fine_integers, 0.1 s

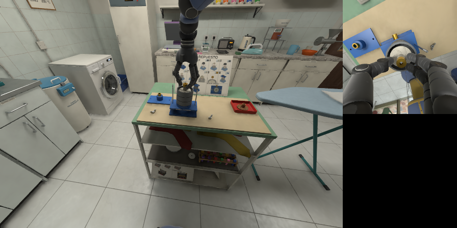R 744 -3 196, 0 -1 -100, -47 -88 1, 30, tips 0 -27 177, 15 26 178, -15 26 178. Base. Camera 140 7 465, 77 8 -63, 11 -99 0
74450,-273,19637,30366,-7619,53,3042,0,-2716,17672,1517,2595,17774,-1517,2558,17800,0,0,0

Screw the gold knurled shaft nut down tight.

74364,-304,19671,31313,-1173,58,3056,0,-2691,17642,1517,2565,17767,-1517,2544,17802,2,1,2
